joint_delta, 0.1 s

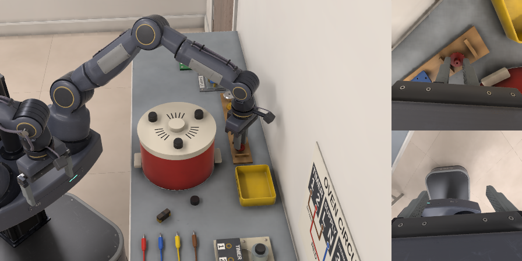R joints -21 8 10 103 -19 80 36, 357 -120 182, 0 0 -100, 0 -100 0, 110. L joints 23 40 5 62 -24 73 -11, 553 435 34, 0 0 -100, 3 -100 0, 22. Torso joints 370. Base. Camera 1182 -566 1164, -46 57 -68, 78 63 0

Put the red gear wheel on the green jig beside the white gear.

L502496501506502494499486
